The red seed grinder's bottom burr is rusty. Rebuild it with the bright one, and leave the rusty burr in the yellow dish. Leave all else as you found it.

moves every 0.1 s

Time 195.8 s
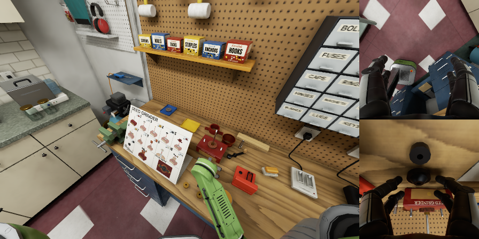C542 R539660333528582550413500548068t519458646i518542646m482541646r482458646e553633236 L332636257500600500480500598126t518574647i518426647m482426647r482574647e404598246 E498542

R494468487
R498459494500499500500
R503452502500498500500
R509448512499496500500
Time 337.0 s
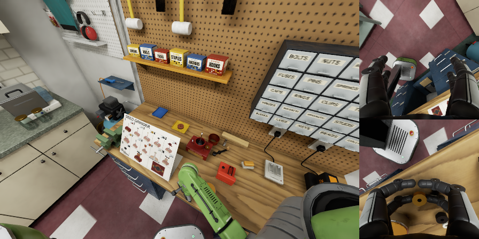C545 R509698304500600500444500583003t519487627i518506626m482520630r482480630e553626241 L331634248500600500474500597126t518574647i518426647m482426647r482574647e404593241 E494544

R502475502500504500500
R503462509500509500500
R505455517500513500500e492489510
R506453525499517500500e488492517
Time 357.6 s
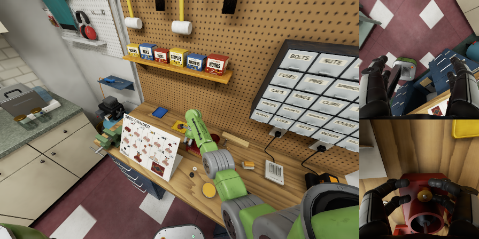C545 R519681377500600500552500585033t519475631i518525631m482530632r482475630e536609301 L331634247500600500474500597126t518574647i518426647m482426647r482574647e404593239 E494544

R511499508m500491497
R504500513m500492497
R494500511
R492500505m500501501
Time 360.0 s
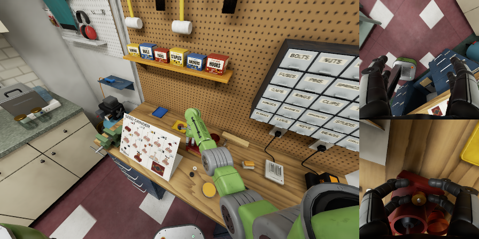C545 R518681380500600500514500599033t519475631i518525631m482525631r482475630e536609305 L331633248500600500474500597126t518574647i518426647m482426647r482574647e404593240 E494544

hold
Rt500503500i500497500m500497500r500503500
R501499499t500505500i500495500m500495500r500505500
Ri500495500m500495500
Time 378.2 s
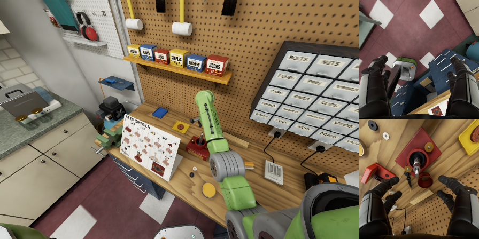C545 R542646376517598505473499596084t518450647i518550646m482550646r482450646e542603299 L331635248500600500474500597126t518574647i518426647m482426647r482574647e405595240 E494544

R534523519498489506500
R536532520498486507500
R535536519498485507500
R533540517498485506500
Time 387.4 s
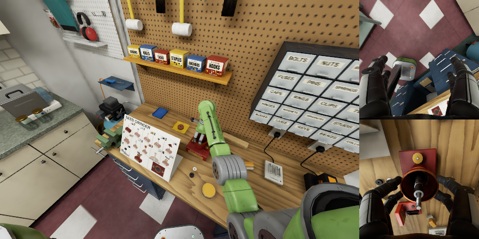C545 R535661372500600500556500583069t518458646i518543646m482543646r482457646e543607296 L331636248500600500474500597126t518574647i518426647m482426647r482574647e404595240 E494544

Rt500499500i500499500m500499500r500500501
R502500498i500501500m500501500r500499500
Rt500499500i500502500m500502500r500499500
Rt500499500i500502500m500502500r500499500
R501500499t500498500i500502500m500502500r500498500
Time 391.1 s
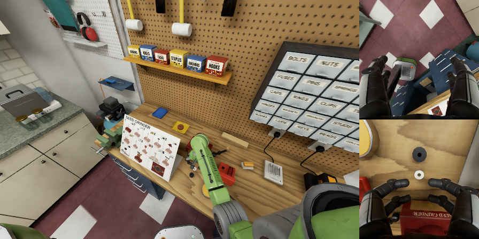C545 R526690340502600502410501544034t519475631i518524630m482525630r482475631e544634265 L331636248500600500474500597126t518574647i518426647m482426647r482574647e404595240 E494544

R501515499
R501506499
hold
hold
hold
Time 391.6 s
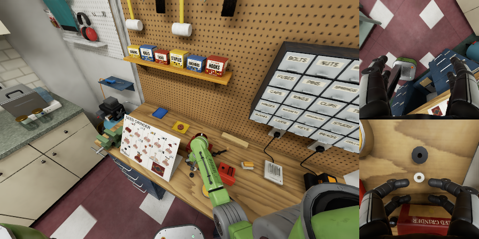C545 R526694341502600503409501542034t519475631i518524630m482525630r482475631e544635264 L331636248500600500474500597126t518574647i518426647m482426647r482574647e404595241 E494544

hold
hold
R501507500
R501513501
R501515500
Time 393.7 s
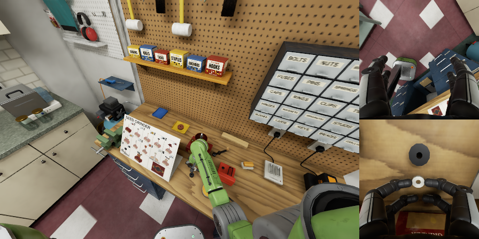C545 R526700341501600503409500542021t519480630i518517630m482512631r482491631e544637264 L331636248500600500474500597126t518574647i518426647m482426647r482574647e404595240 E494544

Rm500495500r500505500
Rm500495500
Rm500495500
Rm500495500
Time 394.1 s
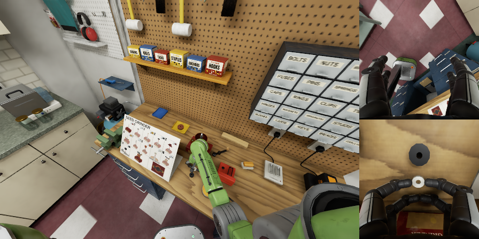C545 R526700341501600503409500542021t519480630i518518630m482508631r482494631e544637264 L331636248500600500474500597126t518574647i518426647m482426647r482574647e404595241 E494544

Rt500505500i500497499m500497498r500504498
Rt500507499i500493498m500494496r500508496
Rt500506498r500508495
Ri500494498m500495497r500506496
Rt500503499
hold
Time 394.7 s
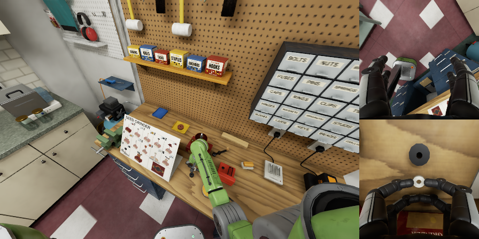C545 R526700341501600503409500542017t519483630i518517630m482507631r482496631e544637264 L331636248500600500474500597126t518574647i518426647m482426647r482574647e404595241 E494544

hold
R501491499500501500500
R501480499500503500500
R501469500500509500500t500505498i500493498m500493497r500508497
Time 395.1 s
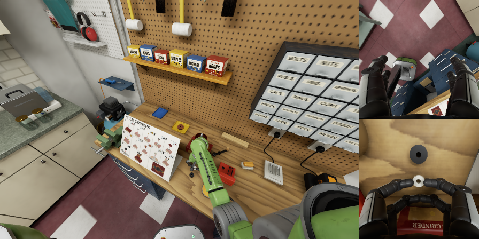C545 R526696341501600503410500544017t519483631i518516630m482507631r482496631e544636264 L331636248500600500474500597126t518574647i518426647m482426647r482574647e404595240 E494544

R501462501500515500500
R502457502500521500500t500507497i500492496m500492496r500509495
R503455503500526500500t500508497i500490495m500490495r500510494
R504456505499530500500
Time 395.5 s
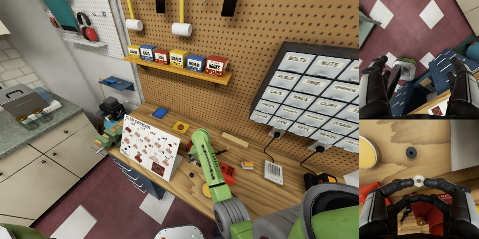C545 R527677342502600503430499571016t519484632i518516631m482507631r482496631e544630266 L331636248500600500474500597126t518574647i518426647m482426647r482574647e404595241 E494544

R504456507499533500500
R504458508500534500500
R505460509500533500500
R506463511500533500500
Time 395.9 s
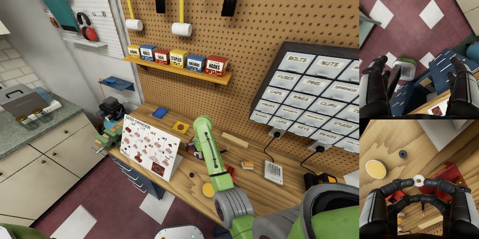C545 R528660346504600502471499596016t519484632i518516631m482507631r482496631e543618271 L331636248500600500474500597126t518574647i518426647m482426647r482574647e404595240 E494544

R508463514500533500500
R510465518500534500500e499476525
R511466522500533500500
R513471528500531500500
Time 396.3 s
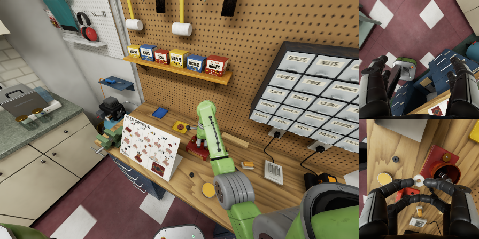C545 R532646354504600499518500598016t519484632i518516631m482507631r482496631e543607280 L331635248500600500474500597126t518574647i518426647m482426647r482574647e404595241 E494544

R515475530500529500500
R514484529500524500500
R513493526501519500500
R511503521501513500500
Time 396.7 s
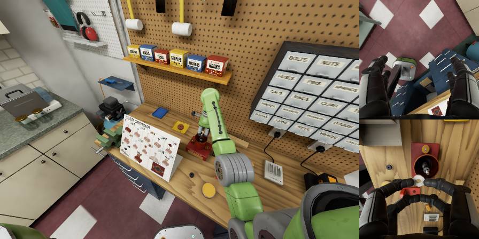C545 R537641366503600497549501587016t519484632i518516631m482507631r482496631e543597292 L331635248500600500474500597126t518574647i518426647m482426647r482574647e404595240 E494544

R508510514501509500500
R504513507501506500500
R502514502
R502509500501501500500
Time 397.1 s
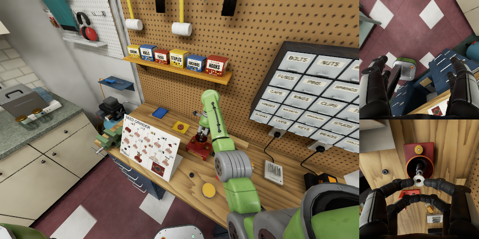C545 R538646369503600497555501584016t519484632i518516631m482507631r482496631e544598296 L331635248500600500474500597126t518574647i518426647m482426647r482574647e404595240 E494544

R502505499501501500500t500508494m500490494
hold
hold
hold
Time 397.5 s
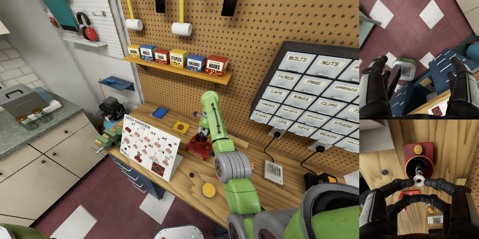C545 R538646370503600498556500583016t519485631i518517632m482507631r482496631e544600296 L331635248500600500474500597126t518574647i518426647m482426647r482574647e404595240 E494544

hold
hold
R501503499
R501507499
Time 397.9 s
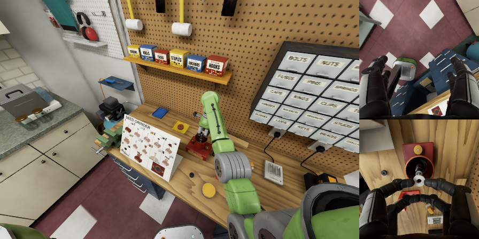C545 R538647370503600498556500583016t519485631i518517632m482507631r482496631e544600295 L331635248500600500474500597126t518574647i518426647m482426647r482574647e404595240 E494544

R501510499
R501511499t500507496
R501513499
R501516499
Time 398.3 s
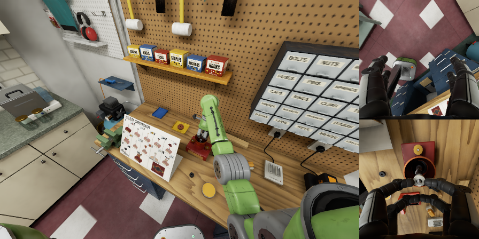C545 R538653370503600498556500583016t519485631i518517632m482507631r482496631e544603295 L331635248500600500474500597126t518574647i518426647m482426647r482574647e404595240 E494544

R501514499
R501510499
hold
hold
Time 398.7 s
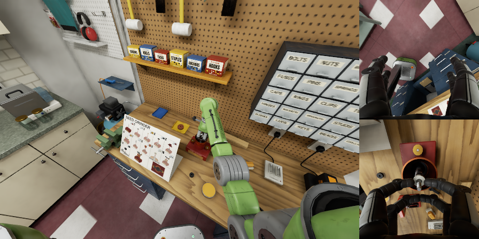C545 R538656370503600498556500583016t519485631i518517631m482507631r482496631e544605295 L331635248500600500474500597126t518574647i518426647m482426647r482574647e404595240 E494544

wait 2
Rt500503498i500494497m500495497r500506497
Rt500500501i500499500m500499500r500501500
Rt500499500i500501500m500501500r500499500
Rt500498500i500502500m500501500r500498500
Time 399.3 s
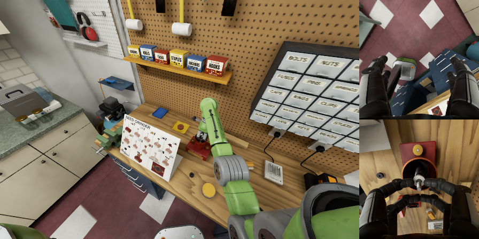C545 R538656370503600498556500583017t519484631i518517631m482508632r482496632e544605295 L331635248500600500474500597126t518574647i518426647m482426647r482574647e404595240 E494544

Rt500497499i500503500m500502499r500498499
Rt500497500i500504500m500503499r500497499
Rt500493500i500508500m500512499r500488499
Rt500491501i500510500m500515500r500481500
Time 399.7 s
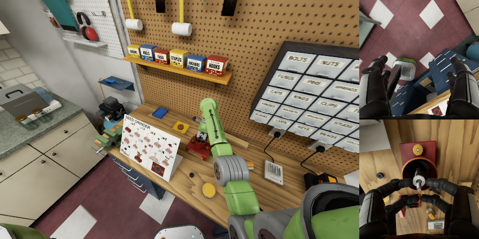C545 R538656370503600498556500583024t519481631i518520631m482511631r482492631e544605295 L331635248500600500474500597126t518574647i518426647m482426647r482574647e404595240 E494544

Rt500494500i500507500r500484500
Rt499499500i500502500
Ri500498499
hold
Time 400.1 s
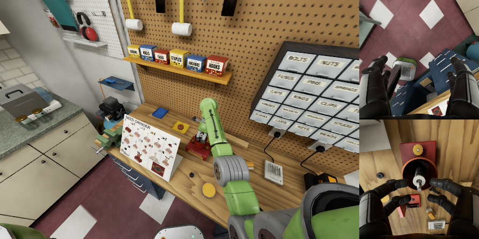C545 R538656370503600498556500583038t518474631i518528631m482525631r482475631e544605295 L331635248500600500474500597126t518574647i518426647m482426647r482574647e404595240 E494544

hold
Ri500499500
Ri500499500
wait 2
R501489499t500499500i500501500m500501500
R501478499500499500500
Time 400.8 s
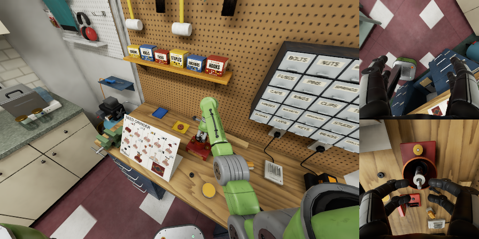C545 R538653370503600498556500583035t518475631i518526631m482525631r482475631e544604295 L331635248500600500474500597126t518574647i518426647m482426647r482574647e404595240 E494544

R503476499500493500500
R507483499500485501500
R517495498500479501500
R527507498500476501500e510516498 Le500499500
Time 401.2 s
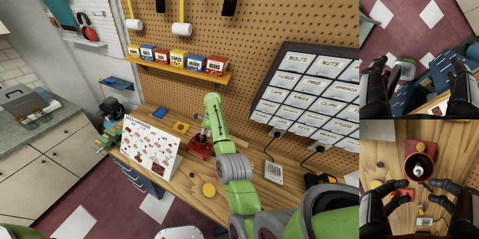C545 R543649370503600499535500594036t518474631i518526631m482526631r482475631e545602295 L331635248500600500474500597126t518574647i518426647m482426647r482574647e405595240 E494544

R536522496500472501500
R541533496500470501500
R542539496500471501500
R540542496500474501500
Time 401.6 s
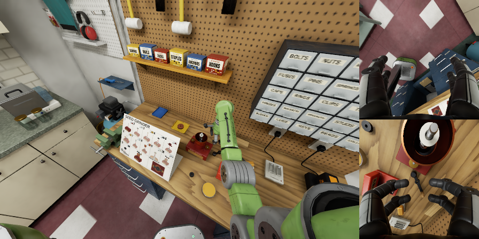C545 R556659369501600500499500600036t518474631i518526631m482526631r482475631e551611293 L331634248500600500474500597126t518574647i518426647m482426647r482574647e404593240 E494544

R538543496501478501500
R536544497501482501500
R532546497501486500500
R526546497500490500500
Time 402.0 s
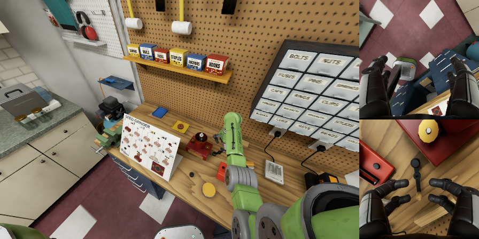C545 R572680368500600500470500596036t518474631i518526631m482526631r482475631e557621293 L331634248500600500474500597126t518574647i518426647m482426647r482574647e404593240 E494544

R517537498501493500500
R508525499
R502513499501499499500
R501505499
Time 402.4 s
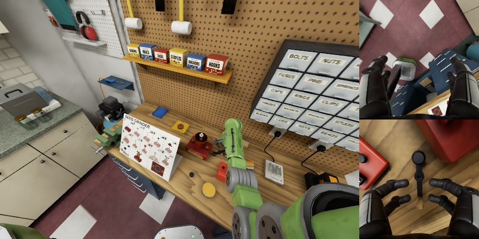C545 R575689367500600500466500594036t518474631i518526631m482526631r482475631e559625292 L331634248500600500474500597126t518574647i518426647m482426647r482574647e404593240 E494544

hold
hold
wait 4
R500500499
hold
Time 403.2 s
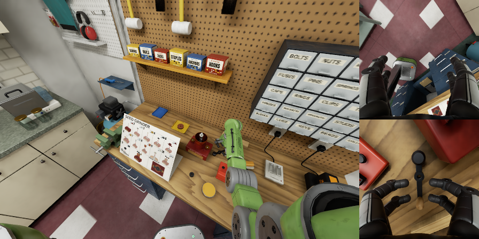C545 R575690368500600500466500594036t518474631i518526631m482526631r482475631e559625292 L331634248500600500474500597126t518574647i518426647m482426647r482574647e404593240 E494544

R500499499
hold
hold
hold
R500507500
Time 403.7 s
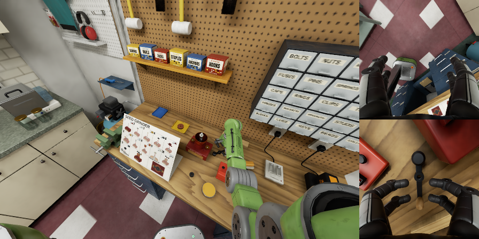C545 R575689368500600500466500594036t518474631i518526631m482526631r482475631e559625292 L331634248500600500474500597126t518574647i518426647m482426647r482574647e404593240 E494544

R500514500
R500515499
R501513499
R501512499
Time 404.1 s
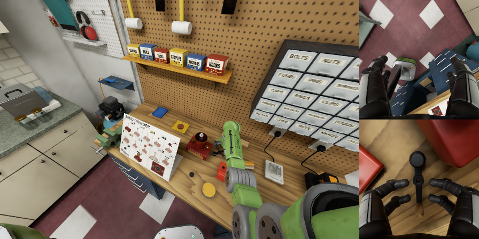C545 R575695368500600500466500594036t518474631i518526631m482526631r482475631e559626293 L331634248500600500474500597126t518574647i518426647m482426647r482574647e404593240 E494544

R501511498
R501506499
hold
hold
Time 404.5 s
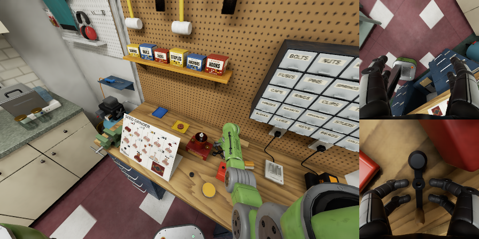C545 R575698368500600500466500594036t518474631i518526631m482526631r482475631e559627293 L331634248500600500474500597126t518574647i518426647m482426647r482574647e404593240 E494544

Rt500503500i500497500m500497500r500503500
Rt500506500i500495500m500494500r500506500
Ri500495500
Ri500495500m500494499r500506499
Rt500502500i500495500m500494500r500506500
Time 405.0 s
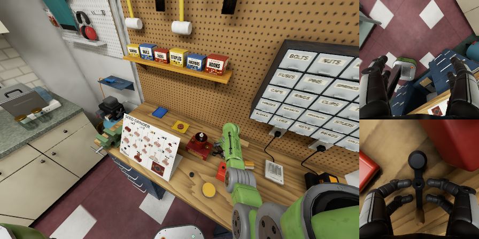C545 R575698368500600500466500594026t518479631i518522631m482521631r482480631e559627293 L331634248500600500474500597126t518574647i518426647m482426647r482574647e404593240 E494544

Ri500495500m500495500r500505500
Rt500503500i500495500m500495500r500505500
Rt500504500i500499500m500495500r500505500
Rt500499500m500495500r500505500
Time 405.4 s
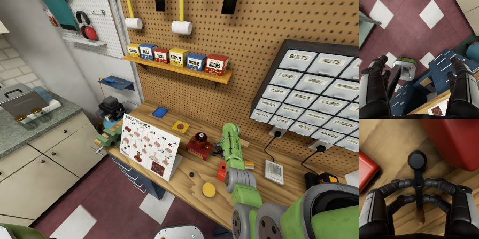C545 R575698368500600500466500594020t518482632i518517631m482514631r482486631e559627293 L331634248500600500474500597126t518574647i518426647m482426647r482574647e404593240 E494544

Rt500500499i500498499m500499499r500501499
Rt500504497i500492496m500495496r500505496
Rt500508496i500488495m500490494r500510494
Rt500509496i500487494m500488493r500512493
